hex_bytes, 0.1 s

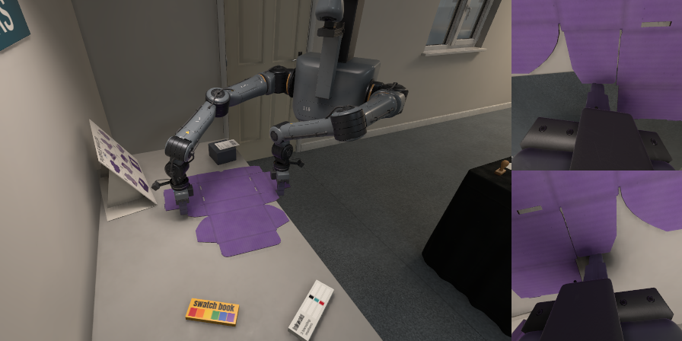R -278 744 830, -1 100 -1, 32 -1 -95, 0. L 122 745 963, 3 100 -5, -11 5 99, 0. Base. Camera 760, 1 55 84, 100 -2 0

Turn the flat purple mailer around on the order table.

7EF7DB8007FE8018A8FFF7F472280D82580285CFCD800800800
